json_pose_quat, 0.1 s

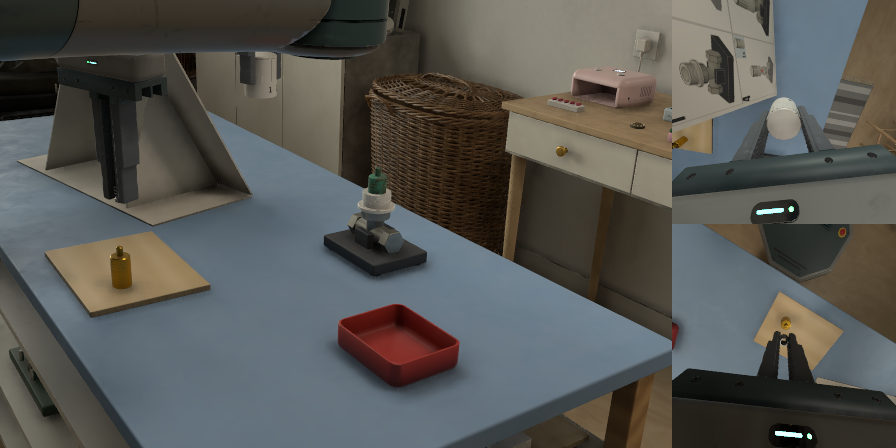R 441 95 132, 1 0 -100, -35 94 0, 13. L 756 327 198, 0 0 -100, 94 33 0, 49. Camera 138 -801 457, 52 77 -37, 83 -55 3
{"right": {"position": [0.441, 0.095, 0.132], "rotation": [0.004, -0.179, 0.984, -0.001], "gripper": 0.013}, "left": {"position": [0.756, 0.327, 0.198], "rotation": [0.001, -0.577, -0.817, -0.001], "gripper": 0.049}}

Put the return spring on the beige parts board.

{"right": {"position": [0.434, 0.096, 0.117], "rotation": [0.001, -0.178, 0.984, 0.001], "gripper": 0.009}, "left": {"gripper": 0.039}}
